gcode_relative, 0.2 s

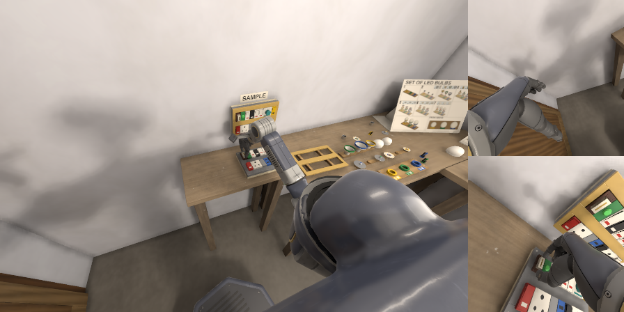R 526 -399 70, 0 0 -100, 97 -26 0, 20, tips 15 21 124, 16 67 125, 7 44 74, -10 40 66, -22 39 60. L 389 322 315, 0 0 -100, -100 0 0, 96, tips 15 12 123, 21 -106 124, 4 -106 125, -13 -107 122, -28 -104 102. Base. Head -35 45. Camera 100 -46 586, 59 -40 -70, -57 -82 0

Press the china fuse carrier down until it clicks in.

T1 G91 G1 X2.1 Y-0.7 Z-8.8 A0.0 B0.0 C0.0 S22.6
T2 G91 G1 X0.3 Y0.1 Z-0.1
